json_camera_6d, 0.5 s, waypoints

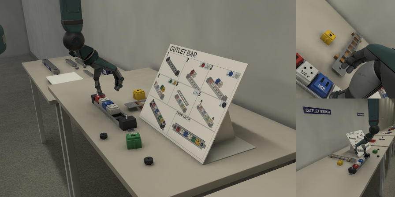R -156 -39 1345, 6 94 33, 89 -20 40, 54, tips 15 12 124, 24 82 126, 6 82 125. Base. Camera 1343, -6 -94 -32
{"arm": {"position": [-0.156, -0.039, 1.345], "rotation": [-0.442, -0.272, 0.855, 0.895, -0.199, 0.399], "gripper": 0.054, "thumb": [0.015, 0.012, 0.124], "index": [0.024, 0.082, 0.126], "middle": [0.006, 0.082, 0.125]}, "base": [0.000, 0.000, 0.000]}

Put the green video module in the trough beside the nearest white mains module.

{"arm": {"position": [-0.131, -0.009, 1.257], "rotation": [0.010, -0.529, 0.848, 0.989, -0.120, -0.087], "gripper": 0.063, "thumb": [0.015, 0.007, 0.124], "index": [0.024, 0.086, 0.126], "middle": [0.006, 0.087, 0.125]}, "base": [0.000, 0.000, 0.000]}
